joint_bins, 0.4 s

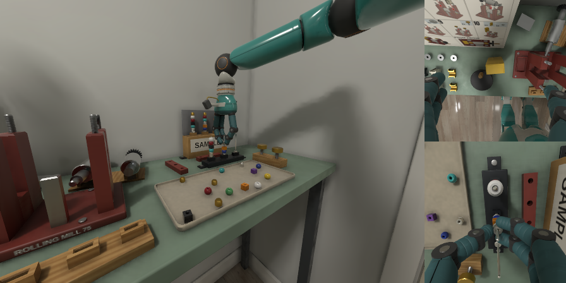R joints 127 85 -105 93 107 -76 30, 542 -360 860, 0 0 -100, 100 1 0, 1, tips 0 -10 145, 12 9 146, -12 7 146. L joints 151 73 -97 89 -60 100 -43, 509 225 1079, 0 0 -100, 0 -100 0, 126, tips 0 75 145, 12 -74 147, -12 -74 147. Torso joints 366. Base. Head -34 10. Camera 170 -52 944, 81 -55 -18, -56 -83 0

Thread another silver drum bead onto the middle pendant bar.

126 127 127 128 127 131 128 0 128 128 128 128 128 128 128 128 128 128 128 128 128 128 128 128 255 128 128 128 128 128 128 128 128 128 128 128 128 128 128 128
